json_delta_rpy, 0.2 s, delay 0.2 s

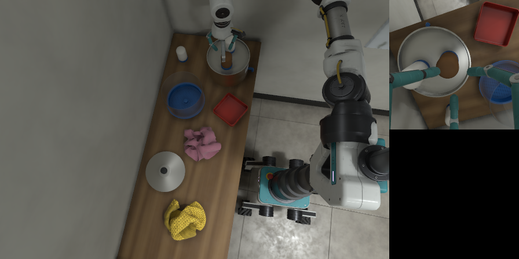R 411 -492 259, 0 -1 -100, 78 62 0, 52, tips 0 -34 199, 27 16 198, -28 16 199. Base. Camera 325 131 1276, 15 -25 -96, -98 -13 -12

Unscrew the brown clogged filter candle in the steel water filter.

{"arm": {"position": {"x": -0.3, "y": 0.1, "z": 0.1}, "rotation": {"roll": -0.1, "pitch": -0.2, "yaw": 0.0}, "grip": 0.37}}
